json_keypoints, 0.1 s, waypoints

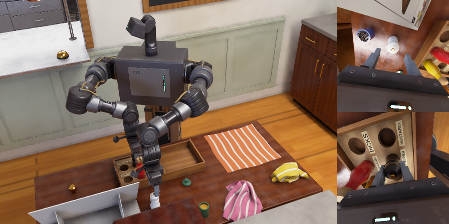R 386 -35 77, 0 0 -100, -87 -49 0, 39. L 625 117 139, 0 0 -100, -85 -53 0, 66. Base. Camera 1634 423 1272, -80 -18 -57, -19 98 -4
{"right": {"points": [385.7, -35.0, 197.1, 411.6, -19.9, 77.2, 360.1, -49.1, 77.0]}, "left": {"points": [624.4, 117.3, 258.6, 588.3, 94.4, 138.6, 661.3, 139.6, 138.7]}, "base": [0.0, 0.0, 0.000]}

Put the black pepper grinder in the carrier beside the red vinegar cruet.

{"right": {"points": [385.8, -35.3, 196.4, 418.1, -16.6, 76.5, 353.6, -53.2, 76.3]}, "left": {"points": [624.7, 117.0, 254.6, 588.2, 94.5, 134.6, 661.3, 139.5, 134.6]}}
